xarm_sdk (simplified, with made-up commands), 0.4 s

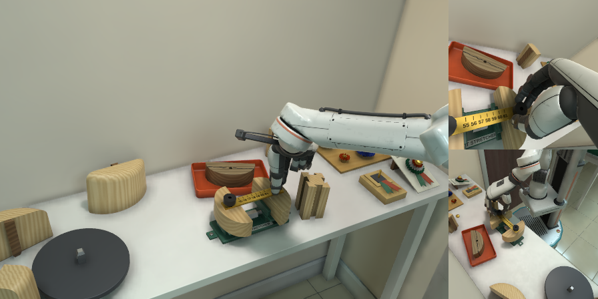R 463 270 920, 2 1 -100, 94 -33 1, 23, tips 21 45 177, 34 89 178, 9 89 178, -14 61 79, -31 59 72. Base. Camera -464 560 1681, 81 -13 -57, -11 -99 6
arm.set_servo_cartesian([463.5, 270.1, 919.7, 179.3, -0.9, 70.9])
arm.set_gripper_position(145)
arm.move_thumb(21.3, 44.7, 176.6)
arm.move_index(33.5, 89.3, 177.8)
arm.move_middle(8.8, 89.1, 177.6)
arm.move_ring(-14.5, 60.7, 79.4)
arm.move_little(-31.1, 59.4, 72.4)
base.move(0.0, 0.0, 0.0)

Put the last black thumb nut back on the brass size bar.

arm.set_servo_cartesian([463.6, 269.5, 919.0, 179.5, -0.4, 70.4])
arm.set_gripper_position(185)
arm.move_thumb(21.4, 41.9, 176.7)
arm.move_index(33.7, 92.6, 177.9)
arm.move_middle(8.8, 93.4, 177.7)
arm.move_ring(-14.2, 60.3, 79.1)
arm.move_little(-30.3, 58.9, 72.9)
base.move(0.1, -0.1, 0.0)
